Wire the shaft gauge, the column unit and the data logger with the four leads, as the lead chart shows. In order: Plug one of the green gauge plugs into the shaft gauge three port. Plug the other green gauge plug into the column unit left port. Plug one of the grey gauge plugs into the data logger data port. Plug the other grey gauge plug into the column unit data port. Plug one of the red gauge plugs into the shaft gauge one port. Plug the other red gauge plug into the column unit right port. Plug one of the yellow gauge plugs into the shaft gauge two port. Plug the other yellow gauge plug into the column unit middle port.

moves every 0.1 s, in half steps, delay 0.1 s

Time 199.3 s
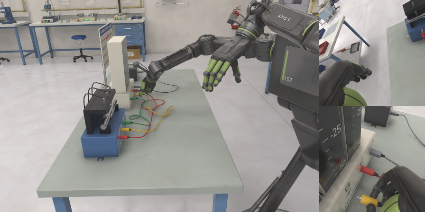C525 R463638574456589490497509600002t517534606i518557608m507545562r490543556l478542551e554568576 L542569430501600500591499542096t515512623i521394624m504394625r487393622l472396602e595536371

R498496498500502500500
R496496499500506502500
R491496497500506502500
R489496498500506502500
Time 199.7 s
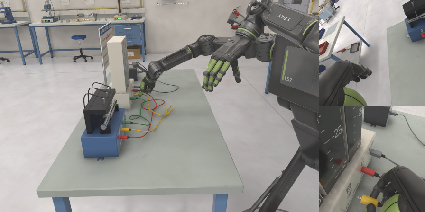C525 R462638574456589491499509600002t517534606i518557608m507545562r490543556l478542551e553569575 L542569430501600499591499542096t515512623i521394624m504394625r487393622l472396602e595536371

R488496498
R489496498500502500500
R492496499
R496496499
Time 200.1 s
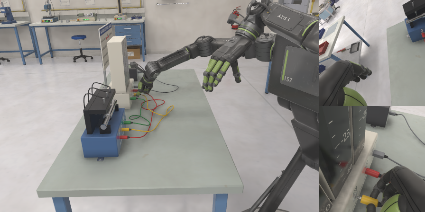C525 R459638574455589493502509600002t517534606i518557608m507545562r490543556l478542551e551570573 L542569430501600500591499542096t515512623i521394624m504394625r487393622l472396602e595536371

R498496498
R498496498t502506497i502492496
Rt502508496i502491495
Rt502509495i502490494
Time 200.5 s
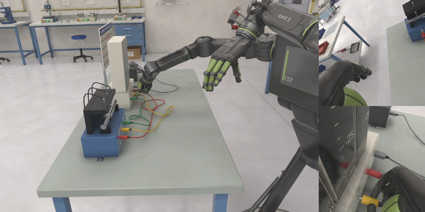C525 R459637574455589493502509600002t517534606i519557608m507545562r490543556l478542551e550570572 L542568430501600499591500542096t515512623i521394624m504394625r487393622l472396602e595536371

Rt502510495i502489494
Rt502512494i502488493
Rt503515492i502485491m500500501
R493496495500502502500t504522486i501478484
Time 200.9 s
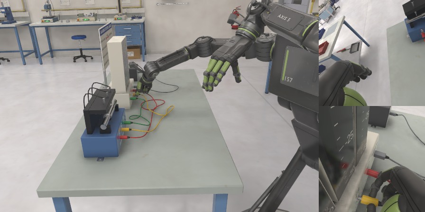C525 R459638575455589493503509600001t517534606i522557608m507545562r490543556l478542551e550570572 L542569430501600499591499542096t515512623i521394624m504394625r487393622l472396602e595536371

R489494492500504502500t505523485i503477483
R489492492500506500500t506525484
R487492492500508500500
R485494492500510502500i506476483
